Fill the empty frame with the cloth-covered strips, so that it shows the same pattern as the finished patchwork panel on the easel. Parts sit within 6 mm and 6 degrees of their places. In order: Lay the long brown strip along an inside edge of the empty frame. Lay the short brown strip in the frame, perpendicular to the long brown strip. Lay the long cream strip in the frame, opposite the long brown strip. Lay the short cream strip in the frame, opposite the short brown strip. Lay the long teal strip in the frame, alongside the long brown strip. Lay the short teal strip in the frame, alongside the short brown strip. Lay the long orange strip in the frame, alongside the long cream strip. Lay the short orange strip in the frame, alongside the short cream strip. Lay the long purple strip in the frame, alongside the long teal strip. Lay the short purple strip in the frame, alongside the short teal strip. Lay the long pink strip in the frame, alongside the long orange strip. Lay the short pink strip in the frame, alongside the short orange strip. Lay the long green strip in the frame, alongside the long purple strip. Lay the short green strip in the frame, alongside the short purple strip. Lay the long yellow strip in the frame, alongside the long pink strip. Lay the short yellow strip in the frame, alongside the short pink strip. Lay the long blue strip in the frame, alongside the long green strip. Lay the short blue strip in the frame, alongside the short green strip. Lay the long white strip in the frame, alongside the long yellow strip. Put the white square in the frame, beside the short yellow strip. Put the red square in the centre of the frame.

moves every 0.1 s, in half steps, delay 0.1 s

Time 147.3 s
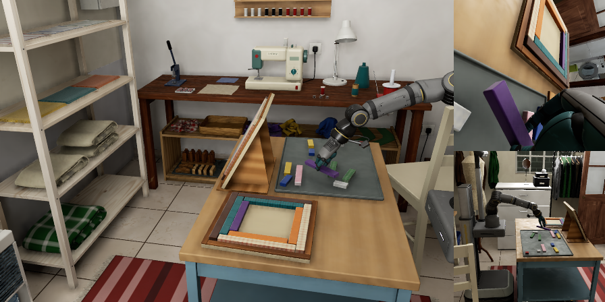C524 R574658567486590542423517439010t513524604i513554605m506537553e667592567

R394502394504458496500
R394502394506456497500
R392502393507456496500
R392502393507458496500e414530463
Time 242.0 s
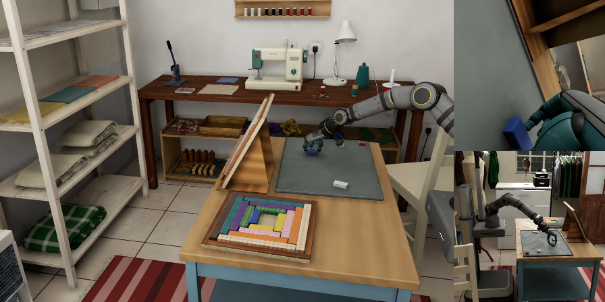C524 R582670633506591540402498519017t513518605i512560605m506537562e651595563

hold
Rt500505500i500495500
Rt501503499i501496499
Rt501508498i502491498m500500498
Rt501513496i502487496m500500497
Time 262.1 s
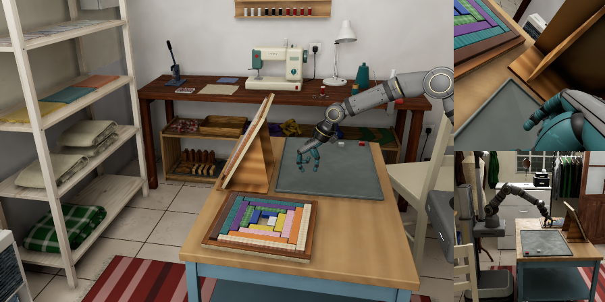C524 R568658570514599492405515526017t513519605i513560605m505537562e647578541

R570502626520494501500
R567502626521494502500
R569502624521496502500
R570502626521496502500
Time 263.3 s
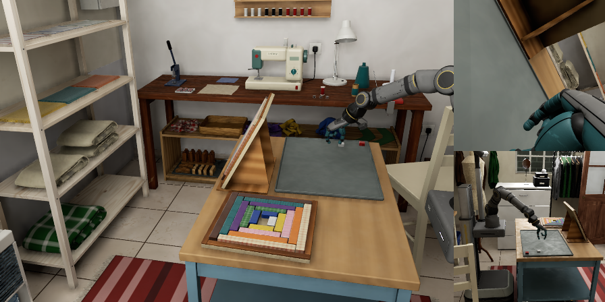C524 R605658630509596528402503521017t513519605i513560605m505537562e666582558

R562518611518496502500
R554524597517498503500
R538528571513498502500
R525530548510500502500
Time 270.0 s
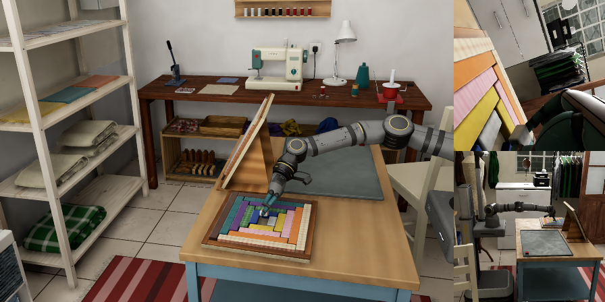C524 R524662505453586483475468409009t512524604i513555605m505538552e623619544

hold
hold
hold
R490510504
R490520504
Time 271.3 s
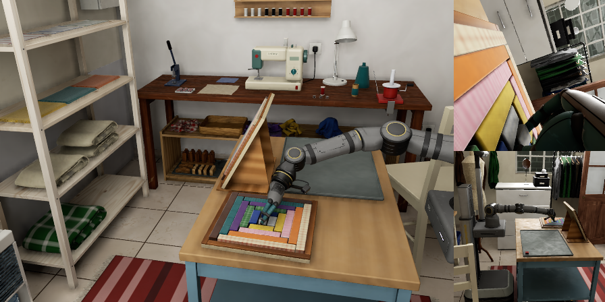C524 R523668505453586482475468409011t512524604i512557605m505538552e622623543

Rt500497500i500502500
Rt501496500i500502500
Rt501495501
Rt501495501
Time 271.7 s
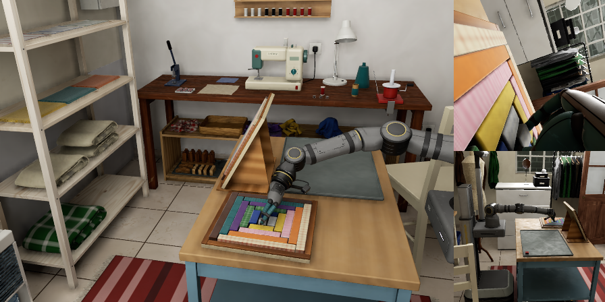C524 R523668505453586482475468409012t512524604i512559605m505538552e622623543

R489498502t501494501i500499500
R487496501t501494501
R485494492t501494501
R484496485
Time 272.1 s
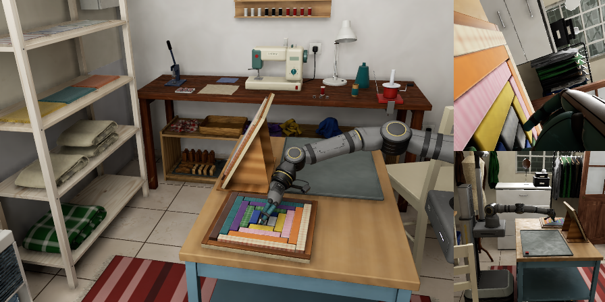C524 R523668504453586482475468409016t513520605i513559605m505538552e621622543

R482500481t500499500
R484502485i500501500m500499504
R486502491t500501499m500500505
Rm500500505
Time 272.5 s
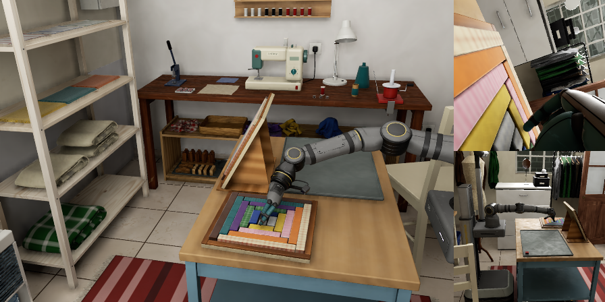C524 R522667502453586483475468409018t513517605i513559605m505538553e621622541

Rt500501500m500500505
R487502501m500500502
Rm500500502
Rm500500502
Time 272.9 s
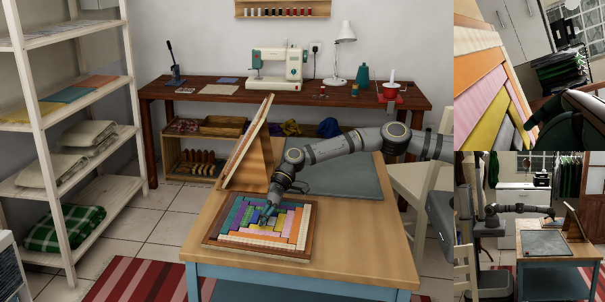C524 R522667501453586483475468409018t513518605i513560605m505537559e621622541

hold
R488502505497498500500
R490502510
R491498511t499502499
R491496511
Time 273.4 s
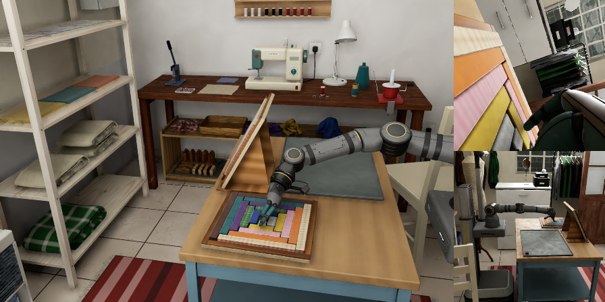C524 R522667501453586482476467409018t513518605i513560605m505537561e621623541

R491486508t499500500m500500501
R491472508499502499500t500499500
R502462520500512497500
R520460539500524494500m500500501
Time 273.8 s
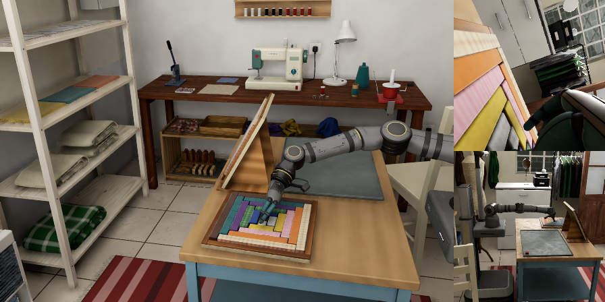C524 R523665502453586481476467409017t512519604i513560605m505537561e621621542

R539466559500536494500
R554478573500542492500
R561488580500546492500
R561498583502546490500
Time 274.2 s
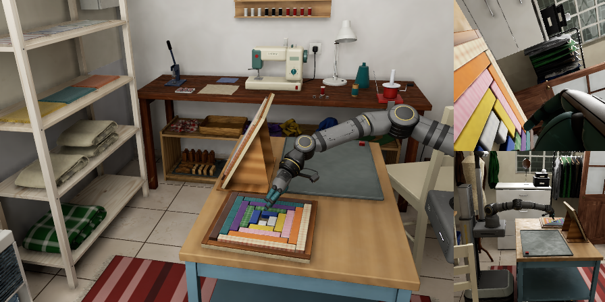C524 R528659510453588489460468414017t512518604i513560605m505537562e629610551

R562502584499548490500
R561504583499548490500
R562504584499548490500
R559502584499548490500
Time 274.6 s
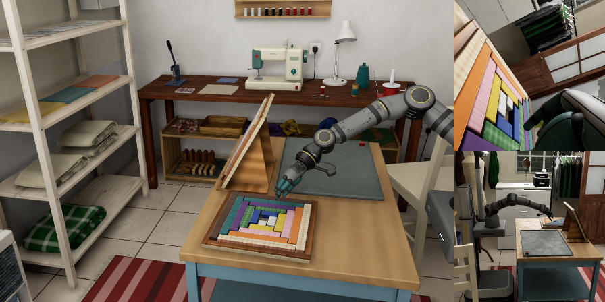C524 R539658524456590502437471428017t512518604i513560605m505537562e642597557

R559502584497548491500
R558502586497548491500
R558502586496548493500
R556502584496548493500
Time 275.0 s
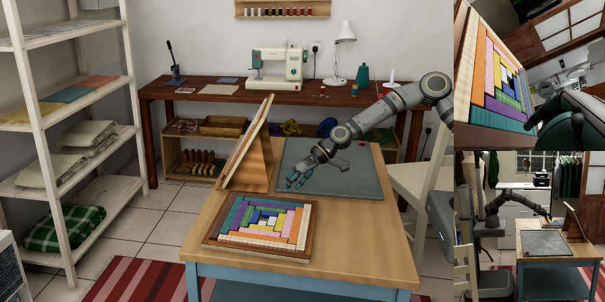C524 R550658537462592512419473448017t512518604i513560605m505537562e652587556

R556502584495548491500
R553502584495548491500
R553502584493548493500
R553502587495548494500
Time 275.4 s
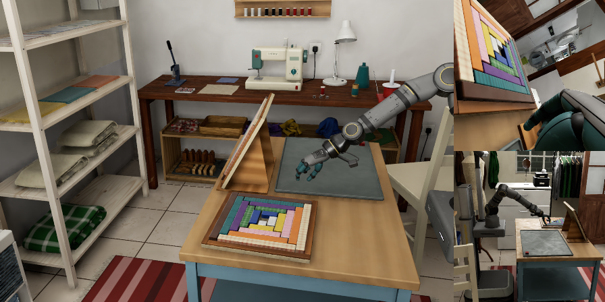C524 R561658551470594519407476472017t512518604i513560605m505537562e659579552

R553502587493548495500
R553502587493548495500
R552502585493548495500
R552500585493548495500
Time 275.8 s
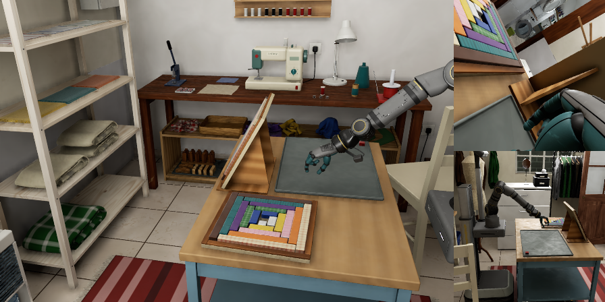C524 R571658565478595522402478498017t512518604i513560605m505537562e664574547

R550500587493548495500
R550498587492548497500
R550498587492548497500
R550496587492548497500
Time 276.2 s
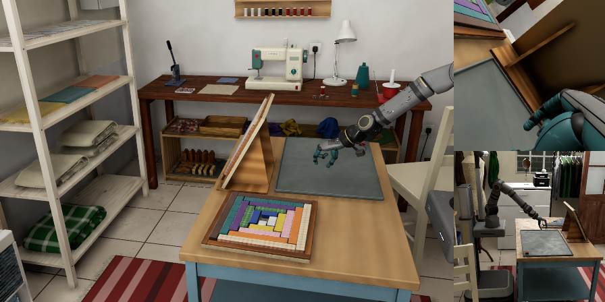C524 R582658579486596523405481525017t512518604i513560605m505537562e665570541

R552496588492548497500
R553494587492548497500
R556496587492550500500
R558496586492550500500
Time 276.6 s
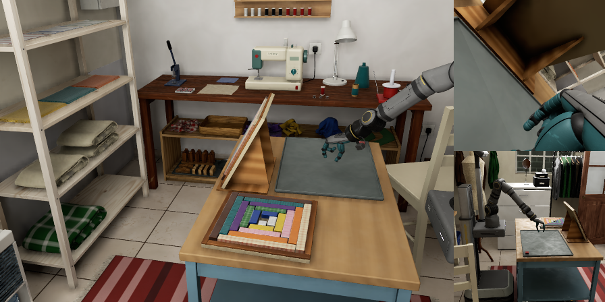C524 R593658592494598521415484550017t512518604i513560605m505537562e662569536

R559496587492550500500e475496455
R560498589493548498500e465502459
R560498589494548500500
R562498590494548500500
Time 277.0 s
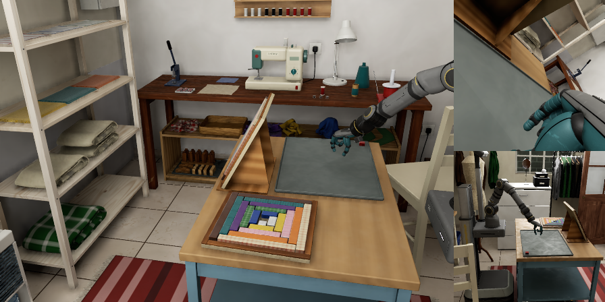C524 R605659608500599516434488574017t512518604i513560605m505537562e651571530

R563498589493548501500
R560496589493548501500
R560498589494548503500
R560498589494550503500
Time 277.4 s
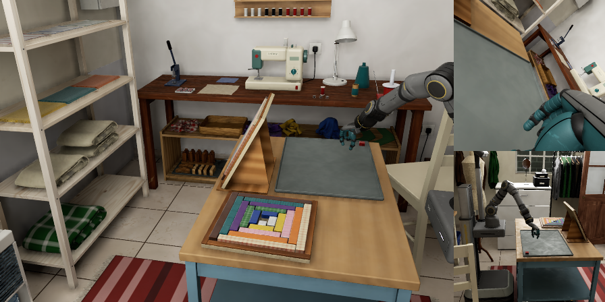C524 R616658621502599511456491589017t512518604i513560605m505537562e641578530

R563500589496550504500
R563502589496548504500
R563506589496548504500
R562508590496548504500
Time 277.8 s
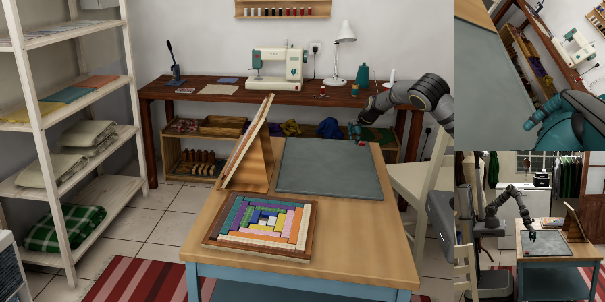C524 R625658633503600508479493598017t512518604i513560605m505537562e635585534

R559512587497548506500
R558518583497546506500
R548524570497538506500
R535528552498530504500
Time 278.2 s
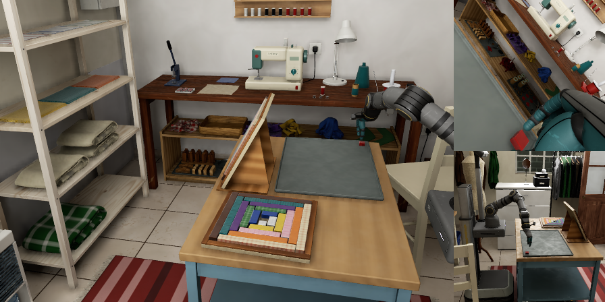C524 R635660647501600504506496600017t512518604i513560605m505537562e631596544

R519524532500520503500
R508516517
hold
hold
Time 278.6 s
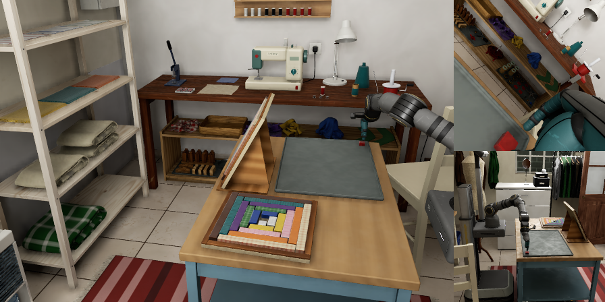C524 R640663653500600503519497598017t512518604i513560605m505537562e631603550

hold
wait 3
R494500503
hold
hold
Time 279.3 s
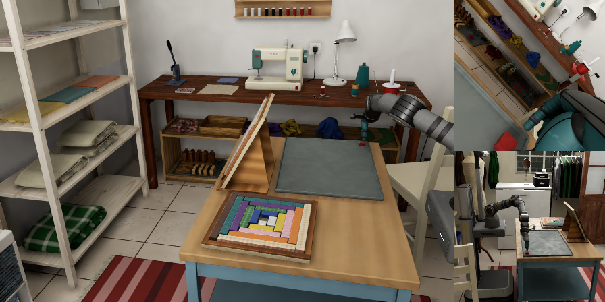C524 R640664653500600503520497598017t512518604i513560605m505537562e631603550

hold
R496514504499504499500
R494526505499506499500
R494532505
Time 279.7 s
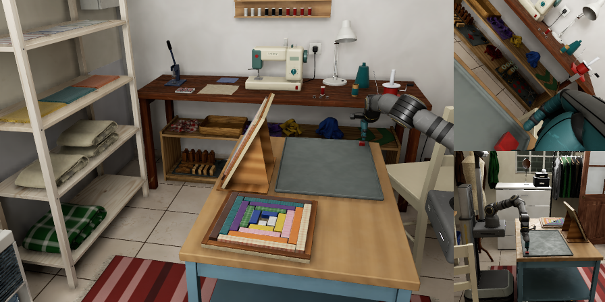C524 R640664654500600503521497598017t512518604i513560605m505537562e631603550

R496532504499504499500e503500503
R496528504e504496502
R497522503e504492502
hold
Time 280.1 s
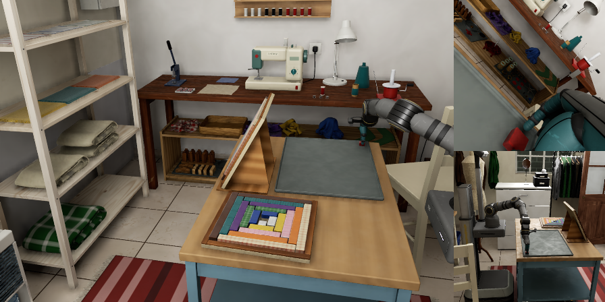C524 R640669654501600502523497597017t512518604i513560605m505537562e630607551

R497508503
hold
Rt500502500i500498500
Rt500504500i500496500
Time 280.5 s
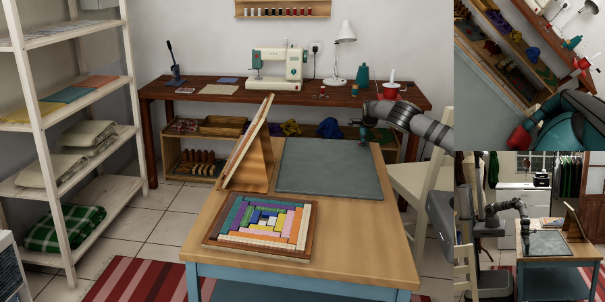C524 R640670654501600502523497597017t512518604i513560605m505537562e630608551

Ri500496500
Rt500504500i500496500
Rt500504500i500496500
Rt500499500i500498500
Rt501504499i501495499m500500499
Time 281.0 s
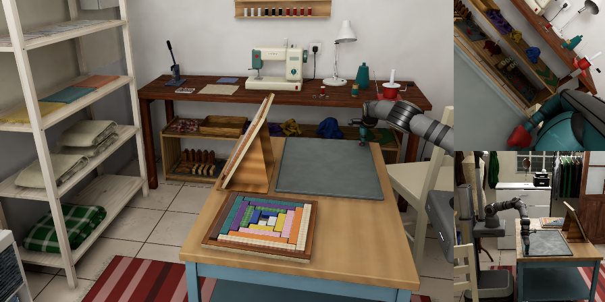C524 R640670654501600502523497597011t512522604i513556606m505537562e630608551

Rt501509498i502490497m500500497
R497500503t501514496i502488496
R497488503m500500497
R494472500500498500500t501514496i501488496m500500497
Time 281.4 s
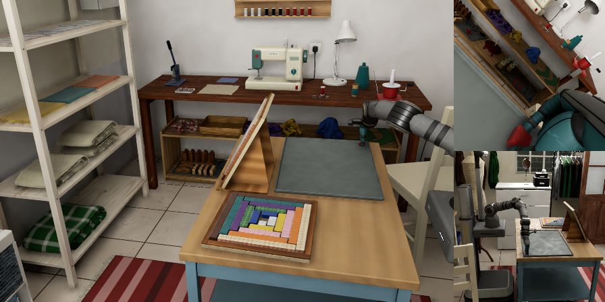C524 R640670654501600502523497597010t513523604i513554605m505537560e630608551

R485452490500494500500t501513497
R471440472500486500500m500500497
R448444441500478500500
R430456415500472500500
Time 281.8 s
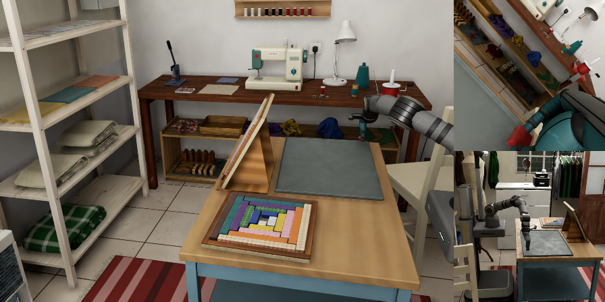C524 R638663651501600503519497598009t512523604i513554605m506537557e630604549

R413474395500468500500m500500498
R407488387499466499500e511422400
R404498385497464500500e516428403
R404502385497464500500m500501498
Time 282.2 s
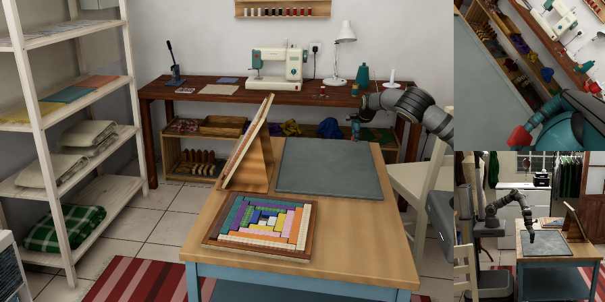C524 R624658634500600503501497600009t512524604i513554605m506537554e628593534

R403502383497464500500
R403502383499466499500
R403502383499466499500
R404500385500466500500
